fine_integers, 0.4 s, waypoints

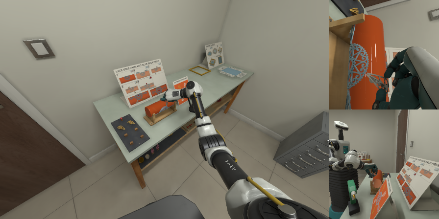R 681 -264 119, 63 14 -76, 9 96 25, 11, tips 18 28 107, 18 64 108, 7 43 69, -10 41 61, -21 40 55. Base. Camera 121 -34 594, 68 -27 -68, -34 -94 3
68143,-26404,11911,2293,24510,2772,1133,1807,2757,10658,1756,6438,10765,650,4341,6860,-996,4099,6123,-2133,4018,5510,0,0,0

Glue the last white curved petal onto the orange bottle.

68184,-26403,11811,2301,24507,2765,1694,1808,2391,10667,1640,6883,10744,649,4341,6900,-1010,4075,6138,-2095,3964,5532,-2,2,0
